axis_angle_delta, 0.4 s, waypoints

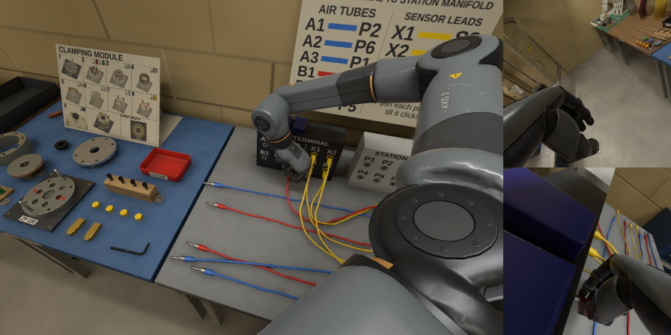R 437 -413 58, 18 4 -98, -86 -48 -17, 6, tips 15 35 124, 24 57 125, 6 59 124, -14 43 56. L 247 523 510, 0 1 -100, -68 -73 -1, 22, tips 16 -28 124, 25 -66 124, 6 -66 124, -13 -40 66. Base. Head -35 48. Camera 115 -45 613, 55 -38 -74, -57 -82 0

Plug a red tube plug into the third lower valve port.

right position: 0.5 -0.7 0.0; rotation: -0.61 -0.55 -0.57 0.2; gripper: 0.0; thumb: 0.4 2.4 -0.9; index: -0.1 -1.5 -0.6; middle: 0.0 -1.1 -0.5; ring: 0.0 0.0 0.0
left position: 0.0 0.0 0.0; gripper: 2.2; thumb: 0.0 0.0 0.0; index: 0.0 0.0 0.0; middle: 0.0 0.0 0.0; ring: 0.0 0.0 -0.1
base: 0.0 0.0 0.0
